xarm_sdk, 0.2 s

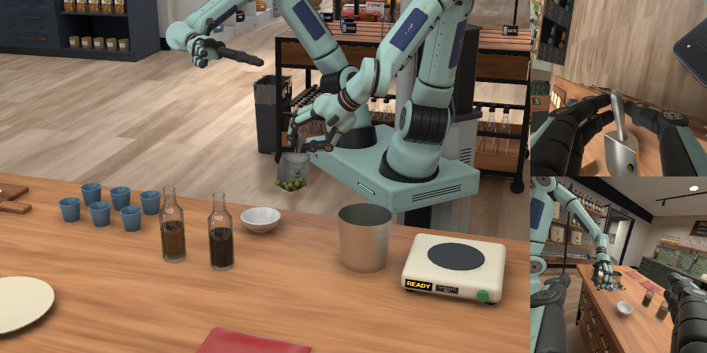R 541 -25 350, -14 99 -7, 97 16 20, 152, tips 0 -92 177, 15 90 178, -15 90 178. L 455 233 177, 38 -60 -70, -69 32 -65, 15, tips 0 18 176, 15 -21 178, -15 -17 177. Camera 1265 1777 804, -38 -84 -38, -91 42 -2
right.set_servo_cartesian([540.8, -24.8, 350.1, 109.0, -77.6, 169.8])
right.set_gripper_position(850)
right.move_thumb(0.0, -91.8, 176.7)
right.move_index(15.2, 90.1, 178.2)
right.move_middle(-15.2, 90.1, 178.2)
left.set_servo_cartesian([455.4, 233.2, 176.5, -137.4, -17.1, -129.7])
left.set_gripper_position(82)
left.move_thumb(0.0, 18.4, 176.1)
left.move_index(15.2, -20.6, 178.1)
left.move_middle(-15.2, -17.0, 177.5)

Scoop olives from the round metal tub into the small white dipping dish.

right.set_servo_cartesian([540.8, -24.7, 350.4, 108.9, -77.5, 169.9])
left.set_servo_cartesian([469.9, 195.1, 158.5, -137.2, -18.5, -132.8])
left.set_gripper_position(2)
left.move_thumb(0.0, -2.2, 167.2)
left.move_index(15.2, -2.9, 171.6)
left.move_middle(-15.2, -1.6, 170.8)
